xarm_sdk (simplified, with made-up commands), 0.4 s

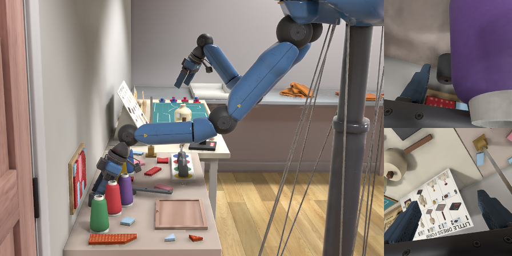R 642 -300 324, 48 -3 -88, 7 100 0, 94. L 670 449 46, 40 27 -88, -55 83 0, 57. Base. Camera -121 1815 646, 31 -92 -23, -95 -32 2
right.set_servo_cartesian([641.7, -300.3, 323.9, 180.0, 28.5, 175.8])
right.set_gripper_position(850)
left.set_servo_cartesian([669.6, 448.8, 45.8, -179.9, 28.6, -146.3])
left.set_gripper_position(518)
base.move(0.0, 0.0, 0.0)

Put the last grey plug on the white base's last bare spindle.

right.set_servo_cartesian([642.1, -300.2, 323.7, 180.0, 28.5, 175.8])
left.set_servo_cartesian([679.6, 454.6, 25.5, -179.9, 28.6, -146.6])
left.set_gripper_position(488)
base.move(0.0, 0.1, 0.0)
